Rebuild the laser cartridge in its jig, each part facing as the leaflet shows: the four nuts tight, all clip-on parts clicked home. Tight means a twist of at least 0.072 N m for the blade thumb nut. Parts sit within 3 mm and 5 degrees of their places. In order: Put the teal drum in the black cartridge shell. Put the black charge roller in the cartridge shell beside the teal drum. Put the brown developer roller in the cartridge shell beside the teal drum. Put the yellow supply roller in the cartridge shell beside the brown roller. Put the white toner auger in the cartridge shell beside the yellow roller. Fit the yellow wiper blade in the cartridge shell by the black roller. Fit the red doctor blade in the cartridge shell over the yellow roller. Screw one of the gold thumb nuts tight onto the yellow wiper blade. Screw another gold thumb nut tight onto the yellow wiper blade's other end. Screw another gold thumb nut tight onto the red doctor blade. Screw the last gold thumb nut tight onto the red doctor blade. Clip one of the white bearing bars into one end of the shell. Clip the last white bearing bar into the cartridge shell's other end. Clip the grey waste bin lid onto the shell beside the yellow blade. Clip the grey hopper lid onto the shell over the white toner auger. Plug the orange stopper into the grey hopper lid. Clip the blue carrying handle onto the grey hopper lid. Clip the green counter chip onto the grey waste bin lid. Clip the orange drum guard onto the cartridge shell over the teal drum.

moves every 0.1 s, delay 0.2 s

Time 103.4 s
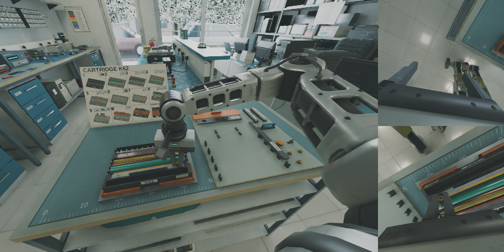C536 R484594320500600500403500523013e555525327 L374556253500600500591500542110e379505181 E475537

R500501501500555500500e499496499
R500501501500556499500
R500501501500556499500
R500501501500555500500
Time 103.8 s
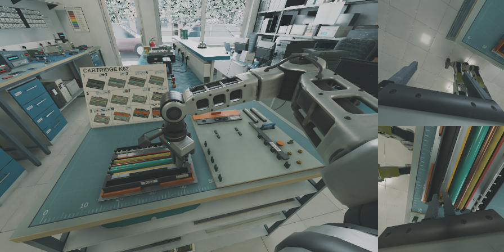C536 R484594320500600500451500587013e555523327 L375555253500600500591500542110e379505181 E475537

R500501501501555500500e500497500
R500501501500556500500
R500501501500555500500
R500501501500555500500e500498500
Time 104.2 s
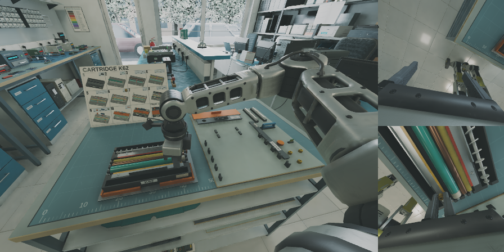C536 R484594320500600500531500595013e555523327 L374555253500600500591500542110e379505181 E475537

R500501501500555500500
R500501500500555500500e498495499
R500501500500555500500
R500501500500555500500
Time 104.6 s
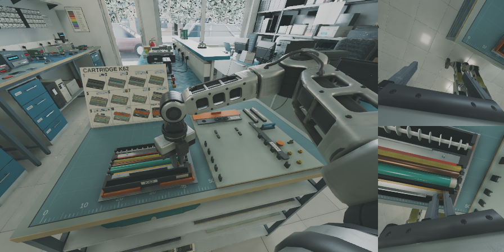C535 R484595320500600500591500541013e554522327 L375556253500600500591500542110e379506181 E475537

R500501501500555500500
R500501501500555500500e499497500
R500501501500555500500
R500501500500555500500
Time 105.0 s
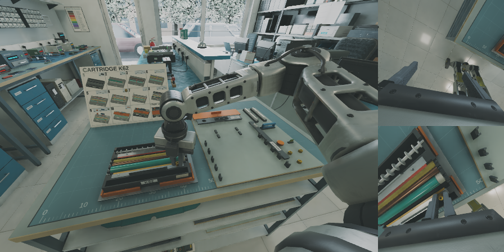C536 R484594320500600500592500461013e554521326 L374555253500600500591500542110e379505181 E475537

R500501500500551500500e497495499
R500501500500532499500
hold
R500501501500502500500
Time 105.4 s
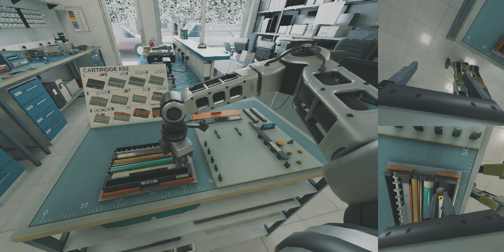C536 R484595320500600500540500408013e553519326 L375556253500600500591500542110e379505181 E475537

hold
hold
R500501500500499500510
R500501500500499500507
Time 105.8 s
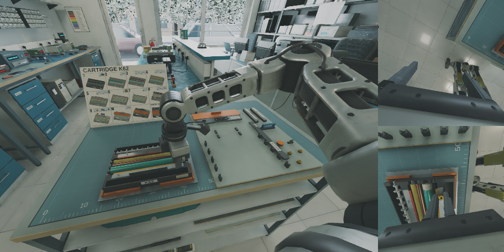C535 R485595320500600500535500406013e553519326 L375556253500600500591500542110e379505181 E475537

R500501500
hold
R500500500500496500500
R500500500500478500500
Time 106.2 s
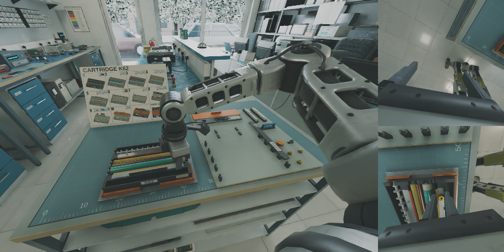C536 R485595320500600500536500407020e553520326 L375556253500600500591500542110e379505181 E475537

R500500500500459500500
R500500500500450500500
R500500500500448500500e499501500
R500500500500448500500
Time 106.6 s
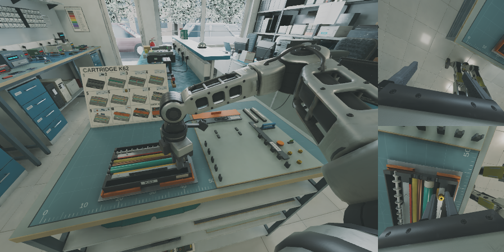C536 R485595320500600500570500429020e554521326 L375556253500600500591500542110e379505181 E475537

R500500500500448500500
R500500500500448500500
R500500500500448500500e500501500
R500500500500448500500
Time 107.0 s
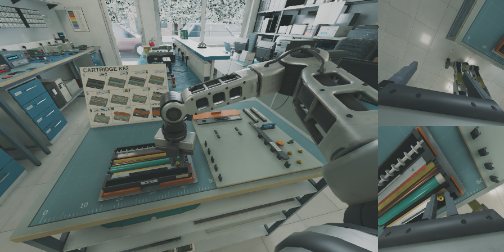C536 R485595320500600500600500499020e554522326 L375556253500600500591500542110e379505181 E475537

R500500500500448500500
R500500500500449499500e500503501
R500500500500449499500
R500500500500448500500e500500500
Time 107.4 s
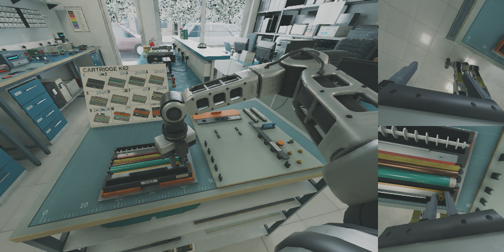C536 R485595320500600500571500570020e554523327 L375556253500600500591500542110e379505181 E475537

R500501500500448500500
R500500500500448500500
R500500500500448500500e500501500
R500500500500448500500
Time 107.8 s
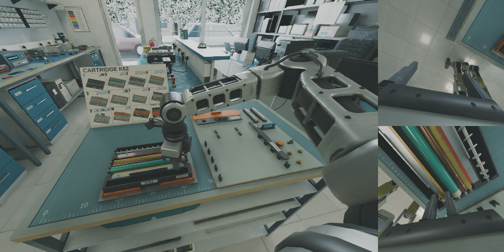C536 R484595320500600500501500600020e555524327 L375556253500600500591500542110e379505181 E475537

R500500500500448500500
R500500500500448500500
R500500500500448500500e499500500
R500500500500448500500
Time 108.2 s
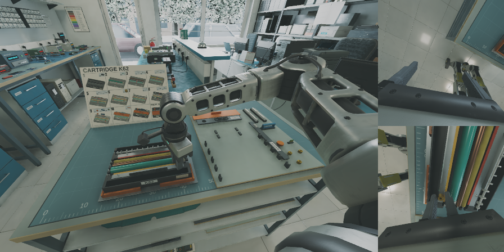C536 R485595320500600500430500572020e555526327 L375556253500600500591500542110e379505181 E475537

R500500500500448500500
R500500500500448500500e501501500
R500500500500448500500
R500500500500448500500
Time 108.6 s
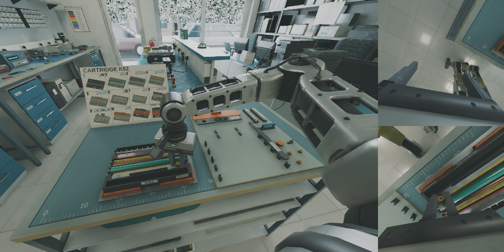C536 R485595320500600500400500502020e555526327 L375556253500600500591500542110e379506181 E475537

R500500500500449500500e500500500
R500500501500449500500
R500500500500448500500
R500500500500448500500e500500500
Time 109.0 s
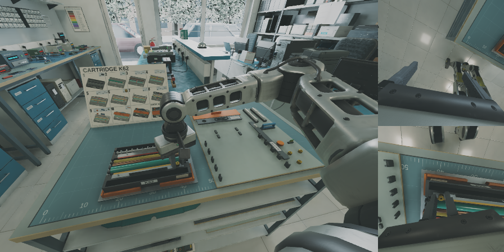C536 R484595320500600500427500431020e555526327 L375556253500600500591500542110e379505181 E475537

R500500500500451500500
R500500500500470500500
R500500500500489500500
hold
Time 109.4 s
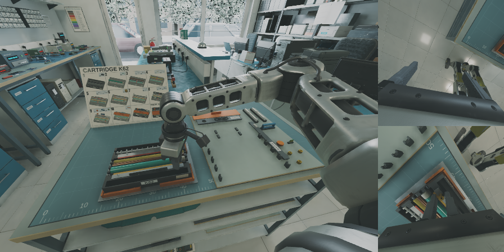C536 R485595320500600500491500400020e555527327 L374556253500600500591500542110e379505181 E475537

hold
R500500500500501500489
hold
hold
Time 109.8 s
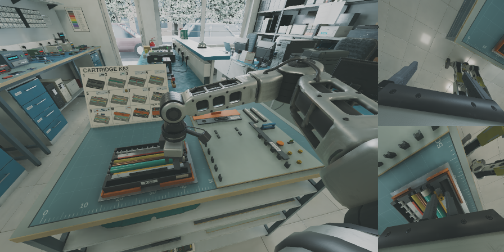C536 R485595320500600500495500400020e555527327 L375556253500600500591500542110e379505181 E475537

hold
R500500501500504500500
R500500501500522500500
R500500501500541500500e500499500
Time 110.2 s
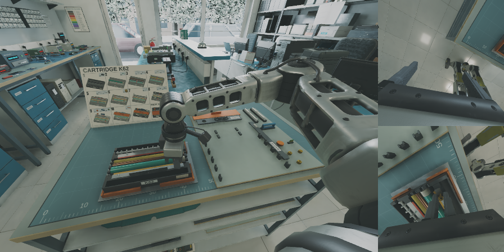C536 R485595320500600500494500400013e555527327 L375556253500600500591500542110e379505181 E475537

R500500501500550500500
R500500501501552500500e500498500
R500500501501552500500
R500500501500552500500e499495499
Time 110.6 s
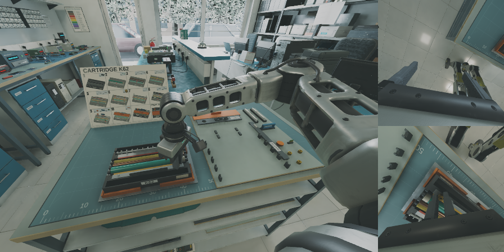C536 R485595320500600500439500421013e555527327 L375556253500600500591500542110e379506181 E475537

R500500501500552500500
R500500501500552499500
R500500501500552500500
R500500501501552500500
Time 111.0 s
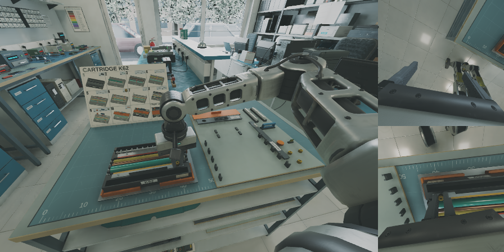C536 R485594320500600500401500487013e555525327 L375555253500600500591500542110e379505181 E475537

R500500501501552499500e498495500
R500500501500552499500
R500500501500552500500
R500500501500552500500
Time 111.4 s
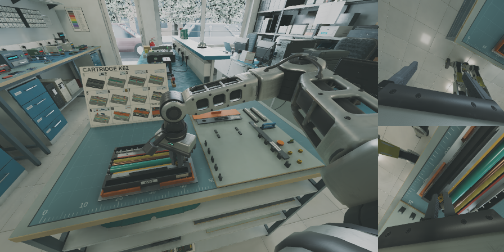C536 R484595320500600500421500561013e554524327 L374556253500600500591500542110e379505181 E475537

R501500501500552500500e500495499
R501500501501552500500
R501500501501552500500
R500500501500552500500
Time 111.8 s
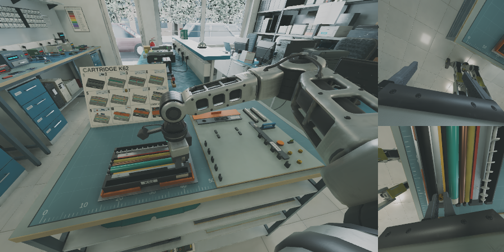C536 R484594320500600500487500599013e555523327 L375555253500600500591500542110e379505181 E475537

R500500500500552500500e499497500
R500500500500552500500
R501500500500552500500
R501500500500552500500e499496499
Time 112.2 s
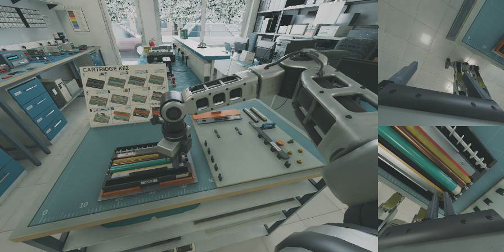C536 R484595320500600500568500573013e554523327 L374556253500600500591500542110e379505181 E475537

R500500500500552500500
R500500500500552500500
R500500500500552500500
R500500500500552500500e499496500
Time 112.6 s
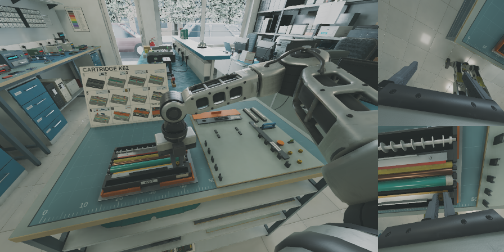C536 R485594320500600500599500514013e554522326 L375555253500600500591500542110e379505181 E475537

R500500500500552500500
R500500500500552500500
R500500500500552500500e498496499
R500500500500548500500
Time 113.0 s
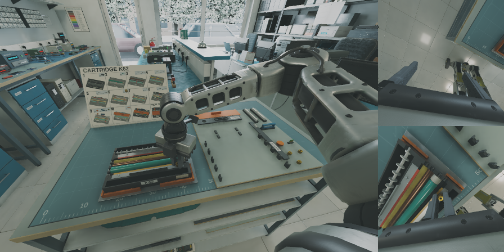C536 R485595320500600500580500440013e554522326 L374556253500600500591500542110e379506181 E475537

R500500500500530500500
hold
hold
R500500500500500500500
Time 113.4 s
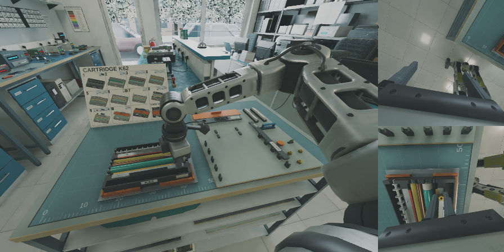C536 R485595320500600500536500407013e554520326 L375556253500600500591500542110e379505181 E475537

hold
R500500500500500500510
R500500500500500500506
hold
hold
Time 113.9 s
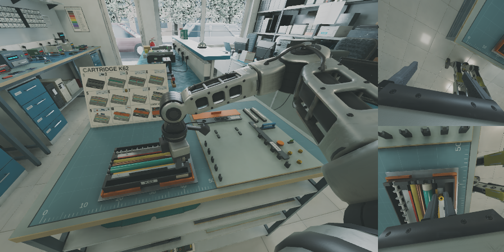C536 R485595320500600500536500407022e554520326 L375556253500600500591500542110e379505181 E475537

R500500500500496500500
R500500500500477500500
R500500500500456500500
R500500500500446500500e499501500
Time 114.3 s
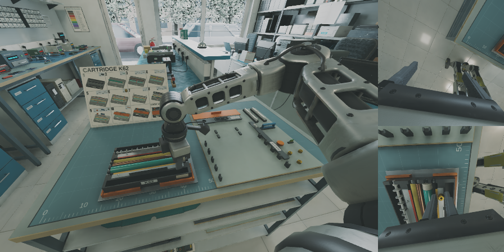C536 R485595320500600500549500413019e554520326 L375556253500600500591500542110e379505181 E475537

R500500500500445500500
R500500500500445500500
R500500500500444500500
R500500500500444500500e499500500
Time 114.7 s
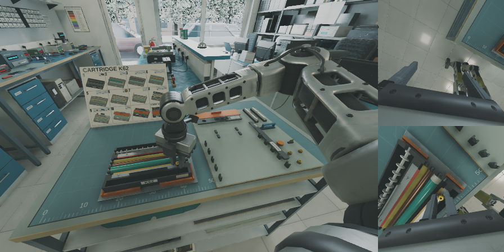C536 R485595320500600500597500476019e554522326 L375556253500600500591500542110e379505181 E475537

R500500500500444500500
R500500500500444500500
R501501500500445499500
R500500501500445499500e498500500
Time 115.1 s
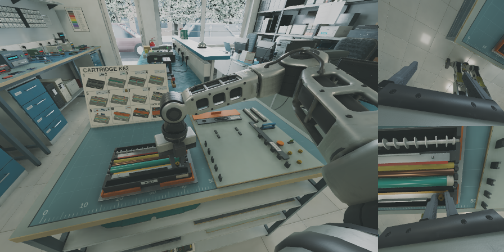C536 R485595320500600500582500557019e555523327 L375556253500600500591500542110e379505181 E475537

R500500500500444500500
R500500500500444500500
R500500500500445500500e500500500
R500500500500445500500
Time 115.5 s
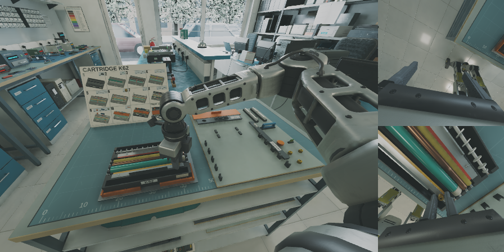C536 R485595320500600500513500599019e555524327 L375555253500600500591500542110e379505181 E475537

R500500500500444500500
R500500500500444500500
R500500500500444500500e498499500
R500500500500444500500
